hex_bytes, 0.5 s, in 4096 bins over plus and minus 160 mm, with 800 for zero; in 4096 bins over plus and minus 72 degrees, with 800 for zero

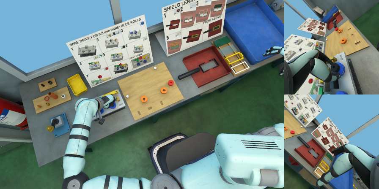R 542 619 333, 0 100 0, -42 0 91, 81, tips 13 -10 103, 18 89 104, 3 89 105. L -163 866 225, -1 100 -1, -64 -1 -77, 17, tips 13 -18 104, 12 -60 105, 6 -37 60. Base. Camera 966, 0 95 31, 100 0 0

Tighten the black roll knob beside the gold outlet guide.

7FA8018028008008000008008008008008008008008008008128067FC81180646FDC37F37C980080183180180180780E800800800
